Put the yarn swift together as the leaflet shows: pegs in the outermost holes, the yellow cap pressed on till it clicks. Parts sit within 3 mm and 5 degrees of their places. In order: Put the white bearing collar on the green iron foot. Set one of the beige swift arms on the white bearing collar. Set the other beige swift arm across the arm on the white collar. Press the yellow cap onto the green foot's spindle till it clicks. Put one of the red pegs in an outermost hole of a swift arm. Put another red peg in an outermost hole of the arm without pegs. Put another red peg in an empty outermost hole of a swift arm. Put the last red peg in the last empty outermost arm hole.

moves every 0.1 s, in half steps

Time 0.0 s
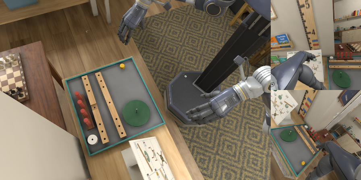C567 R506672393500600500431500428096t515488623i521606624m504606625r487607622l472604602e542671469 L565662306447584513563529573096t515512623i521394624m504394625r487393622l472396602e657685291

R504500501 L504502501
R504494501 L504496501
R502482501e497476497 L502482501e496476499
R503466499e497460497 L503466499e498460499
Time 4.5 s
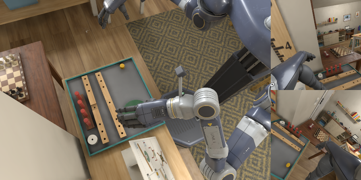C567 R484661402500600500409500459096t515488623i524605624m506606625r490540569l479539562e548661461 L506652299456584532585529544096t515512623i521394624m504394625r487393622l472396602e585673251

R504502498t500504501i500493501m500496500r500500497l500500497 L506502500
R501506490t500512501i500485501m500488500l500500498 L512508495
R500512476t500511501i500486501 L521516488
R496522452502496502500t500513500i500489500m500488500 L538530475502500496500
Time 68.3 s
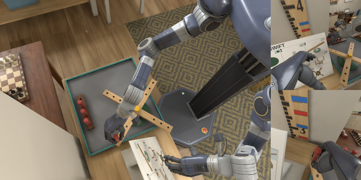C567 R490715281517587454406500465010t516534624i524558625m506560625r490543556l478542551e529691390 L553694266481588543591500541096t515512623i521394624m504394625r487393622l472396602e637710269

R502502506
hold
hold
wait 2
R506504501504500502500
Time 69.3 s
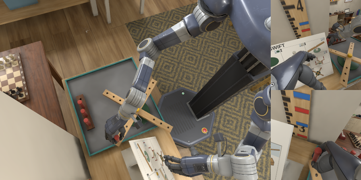C567 R490716281513591460406498465010t515534624i524558625m506560625r490543556l478542551e529690388 L553694266481588543591500541096t515512623i521394624m504394625r487393622l472396602e637710269

R504506504502500502500
R504508504
R504508502
R502504502
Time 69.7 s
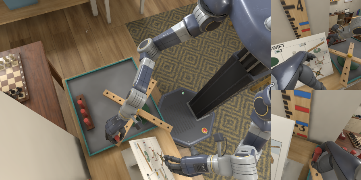C567 R490718281513591460406498465010t515534624i524558625m506560625r490543556l478542551e529691388 L553694266481588543591500541096t515512623i521394624m504394625r487393622l472396602e637710269

R502502502
R504502502
R506502503
R506502505
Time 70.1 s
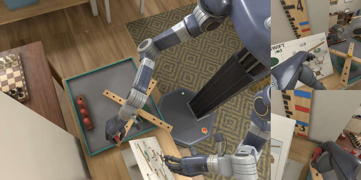C567 R490718281513591460406498465010t515534624i524558625m506560625r490543556l478542551e529691388 L553694266481588543591500541096t515512623i521394624m504394625r487393622l472396602e637710269

R504502506
R500502506
R500504504
R502504502
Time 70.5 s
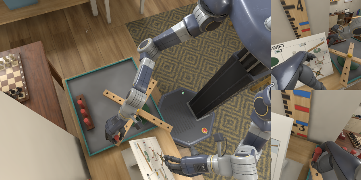C567 R490718281513591460406498465010t515534624i524558625m506560625r490543556l478542551e529691388 L553694266481588543591500541096t515512623i521394624m504394625r487393622l472396602e637710269

R506506501
R506508501
R504510502
R504512504
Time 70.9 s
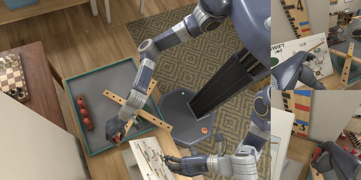C567 R490720281513591460406498465010t515534624i524558625m506560625r490543556l478542551e530691388 L553694266481588543591500541096t515512623i521394624m504394625r487393622l472396602e637710269

R504512504
R502510504
R502508504
hold
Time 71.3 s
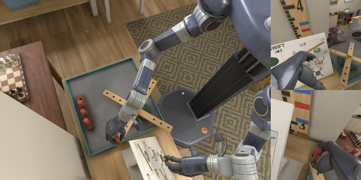C567 R490722281513591460406498465010t515534624i524558625m506560625r490543556l478542551e530692388 L553694266481588543591500541096t515512623i521394624m504394625r487393622l472396602e637710269

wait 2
R504500504t500508498i499496499m500496499
R504498502t501500500i500499500m500499500
Rt500498500i500502500m500501500
Rt500497500i500503500m500503500
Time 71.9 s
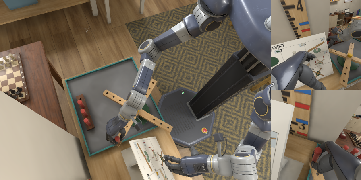C567 R490722281513591460406498465012t516533624i524559625m506560626r490543556l478542551e530692388 L553694266481588543591500541096t515512623i521394624m504394625r487393622l472396602e637710269

Rt500497500i500504500m500504500
Rt500494500i500508500m500507500r500499502l500499501
Rr501497503l500500503
Rr500498506l500499504
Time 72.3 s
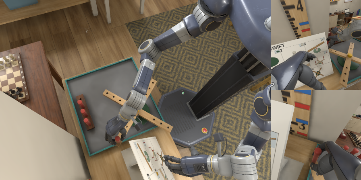C567 R490721281513591460406498465025t515527624i524566625m506567625r490542557l478541552e530692388 L553694266481588543591500541096t515512623i521394624m504394625r487393622l472396602e637710269

R502500506i500503500r500499504l501497504
R503490508r500500503l501498505
R501478512r500500502
R498456520r500500502e480472500
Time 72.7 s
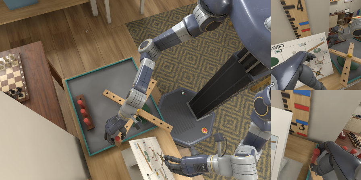C567 R490720282513591460406498465028t515525624i524569625m506568625r490540562l478539557e530692389 L553694266481588543591500541096t515512623i521394624m504394625r487393622l472396602e637710269

R496436528r500500502l500500502e474466504
R493428535r500500502e474468504
R487432541500502500500r500500502e476470506
R470448553500510500500r500500502
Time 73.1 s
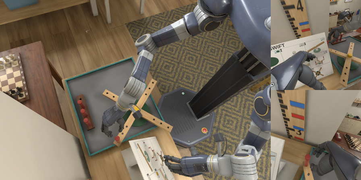C567 R488706288512591460406497465029t515525624i524569625m506568625r490540564l478539559e525687393 L553694266481588543591500541096t515512623i521394624m504394625r487393622l472396602e637710270

R453468566498518498500
R442486575496524498500
R436498580496528498500
R434502580496528498500e498498526
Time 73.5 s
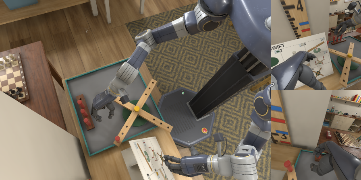C567 R474699304506590456402498483029t515525624i524569625m506568625r490540566l478539560e526688400 L553694266481588543591500541096t515512623i521394624m504394625r487393622l472396602e637710270

R434504580496528498500e496494524
R434504580496528498500e498494518
R436506578496528498500e497494512
R436512578496528498500e497494508
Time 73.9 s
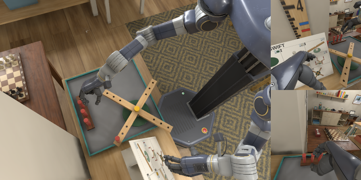C567 R458700321497588452400499504029t515525624i524569625m506568625r490540566l478539560e527688408 L553694266481588543591500541096t515512623i521394624m504394625r487393622l472396602e637710269

R438520575496528498500e498496504
R447532563496522500500e498498500
R458544546498512500500
R476542524500506500500
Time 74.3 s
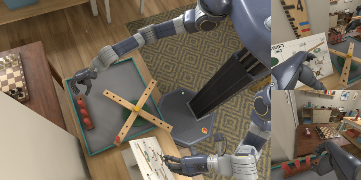C567 R445707335490587451402500520029t515525624i524569625m506568625r490540566l478539560e529690411 L553694266481588543591500541096t515512623i521394624m504394625r487393622l472396602e637710269

R492530505
R500514498
R504504500
hold
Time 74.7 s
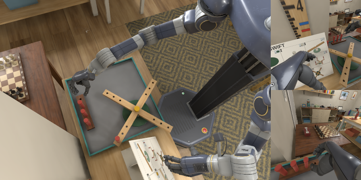C567 R443711335490587451402500521029t515525624i524569625m506568625r490540566l478539560e530691411 L553694266481588543591500541096t515512623i521394624m504394625r487393622l472396602e637710269

hold
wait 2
R504502500
R504500500
R504500500
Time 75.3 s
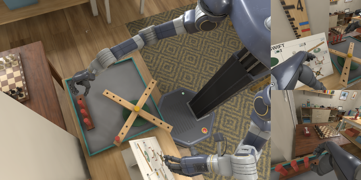C567 R443711335490587451402500521029t515525624i524569625m506568625r490540566l478539560e530691411 L553694266481588543591500541096t515512623i521394624m504394625r487393622l472396602e637710269

hold
hold
R504510498
R503524494
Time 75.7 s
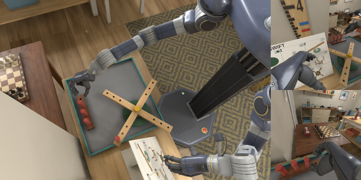C567 R443712334489587451402500521029t515525624i524569625m506568625r490540566l478539560e530691410 L553694266481588543591500541096t515512623i521394624m504394625r487393622l472396602e637710269

R501544486
R500558480
R500562476
R500560478e489490465
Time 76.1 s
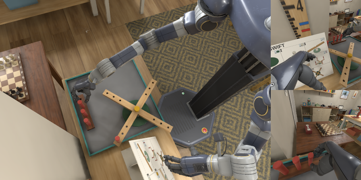C567 R442724329490587451402500521029t515525624i524569625m506568625r490540566l478539560e531694407 L553694266481588543591500541096t515512623i521394624m504394625r487393622l472396602e637710269

R501548484
R501534490t500503500i500496500m500496500
R503526492t500504500i500495500m500495500
R503520494t500504500m500495500
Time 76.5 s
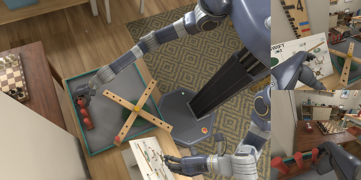C567 R442732326490587451402500521022t515528624i524565625m506565625r490540566l478539560e532694404 L553694266481588543591500541096t515512623i521394624m504394625r487393622l472396602e637710270

R504512498t500504500i500495500m500495500
Rt500504500i500495500m500495500
Ri500495500m500495500
Rt499504500i500495500m500494500
